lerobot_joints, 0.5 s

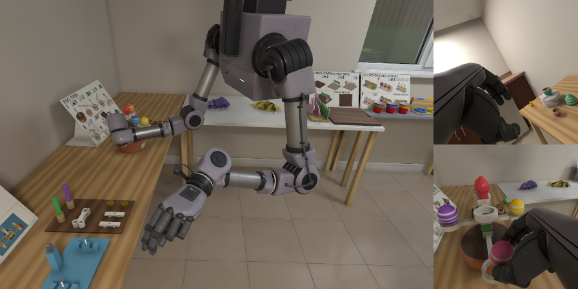R joints 18 -2 69 -54 -105 151, 459 -412 149, 27 -52 -81, -81 -57 10, 37, tips 15 22 124, 23 74 125, 5 74 125, -12 42 56, -28 40 51. L joints -14 14 120 -46 -55 68, 452 421 295, 55 33 -77, -52 -59 -62, 41, tips 15 -19 124, 23 -75 126, 5 -74 125, -11 -40 66, -27 -38 59. Torso joints 622. Base. Camera 494 799 733, -36 -80 -48, -92 39 4
{"right_j1.pos": 17.8, "right_j2.pos": -2.4, "right_j3.pos": 69.2, "right_j4.pos": -53.8, "right_j5.pos": -104.8, "right_j6.pos": 150.7, "right_grip.pos": 38, "right_thumb_x.pos": 14.9, "right_thumb_y.pos": 22.0, "right_thumb_z.pos": 124.5, "right_index_x.pos": 22.9, "right_index_y.pos": 74.0, "right_index_z.pos": 125.3, "right_middle_x.pos": 5.0, "right_middle_y.pos": 73.9, "right_middle_z.pos": 125.1, "right_ring_x.pos": -11.7, "right_ring_y.pos": 42.3, "right_ring_z.pos": 56.0, "right_little_x.pos": -27.7, "right_little_y.pos": 40.0, "right_little_z.pos": 51.4, "left_j1.pos": -14.2, "left_j2.pos": 14.0, "left_j3.pos": 120.4, "left_j4.pos": -45.8, "left_j5.pos": -54.6, "left_j6.pos": 68.4, "left_grip.pos": 42, "left_thumb_x.pos": 14.9, "left_thumb_y.pos": -19.0, "left_thumb_z.pos": 124.4, "left_index_x.pos": 23.0, "left_index_y.pos": -74.7, "left_index_z.pos": 125.8, "left_middle_x.pos": 5.0, "left_middle_y.pos": -74.4, "left_middle_z.pos": 125.2, "left_ring_x.pos": -11.3, "left_ring_y.pos": -40.3, "left_ring_z.pos": 65.7, "left_little_x.pos": -27.1, "left_little_y.pos": -37.7, "left_little_z.pos": 59.3, "t1.pos": 621.7, "forward.pos": 0.0, "left.pos": 0.0, "turn_left.pos": 0.0}

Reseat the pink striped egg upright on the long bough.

{"right_j1.pos": 19.0, "right_j2.pos": -1.9, "right_j3.pos": 67.2, "right_j4.pos": -52.3, "right_j5.pos": -105.0, "right_j6.pos": 152.8, "right_grip.pos": 23, "right_thumb_x.pos": 15.9, "right_thumb_y.pos": 36.8, "right_thumb_z.pos": 121.5, "right_index_x.pos": 22.1, "right_index_y.pos": 66.4, "right_index_z.pos": 123.9, "right_middle_x.pos": 5.0, "right_middle_y.pos": 68.0, "right_middle_z.pos": 123.8, "right_ring_x.pos": -11.6, "right_ring_y.pos": 42.3, "right_ring_z.pos": 55.9, "right_little_x.pos": -27.5, "right_little_y.pos": 40.1, "right_little_z.pos": 51.3, "left_j1.pos": -14.2, "left_j2.pos": 14.0, "left_j3.pos": 120.4, "left_j4.pos": -45.7, "left_j5.pos": -54.6, "left_j6.pos": 68.3, "left_grip.pos": 42, "left_thumb_x.pos": 14.8, "left_thumb_y.pos": -19.1, "left_thumb_z.pos": 124.4, "left_index_x.pos": 23.1, "left_index_y.pos": -75.5, "left_index_z.pos": 125.9, "left_middle_x.pos": 5.0, "left_middle_y.pos": -75.0, "left_middle_z.pos": 125.2, "left_ring_x.pos": -11.5, "left_ring_y.pos": -40.3, "left_ring_z.pos": 65.8, "left_little_x.pos": -27.2, "left_little_y.pos": -38.0, "left_little_z.pos": 59.2, "t1.pos": 621.7, "forward.pos": -0.2, "left.pos": -0.2, "turn_left.pos": 0.0}
